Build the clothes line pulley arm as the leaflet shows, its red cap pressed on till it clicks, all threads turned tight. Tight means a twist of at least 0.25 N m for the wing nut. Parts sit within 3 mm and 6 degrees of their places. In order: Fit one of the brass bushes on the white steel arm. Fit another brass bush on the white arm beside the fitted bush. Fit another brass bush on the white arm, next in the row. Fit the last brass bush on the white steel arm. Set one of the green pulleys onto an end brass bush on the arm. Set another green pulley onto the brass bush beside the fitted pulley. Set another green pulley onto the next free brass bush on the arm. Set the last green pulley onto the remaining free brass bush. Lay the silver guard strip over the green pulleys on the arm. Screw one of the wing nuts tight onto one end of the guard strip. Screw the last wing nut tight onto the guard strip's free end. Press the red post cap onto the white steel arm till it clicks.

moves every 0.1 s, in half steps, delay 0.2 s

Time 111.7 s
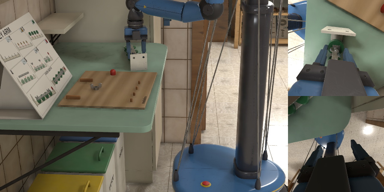C521 R527619793500600500514500599094e605578801 L490640722500600500405500470052e564582691

L500500500500432500460
L500500500500476500460
hold
L500500500500502500464
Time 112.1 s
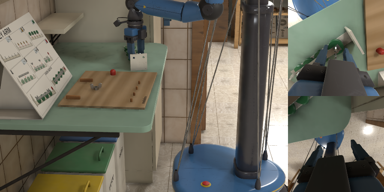C521 R527619793500600500514500599094e605578801 L490640722500600500441500419052e563582691

hold
hold
hold
hold
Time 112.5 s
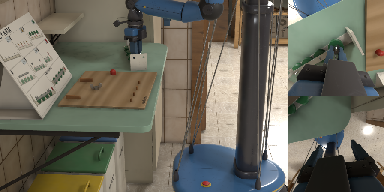C521 R527619793500600500514500599094e605578801 L490640722500600500441500420018e563582691

hold
L500500500500550500500
L500500500500600500500
L500500500500614500500
L500500500500616500500
L500500500500618500500
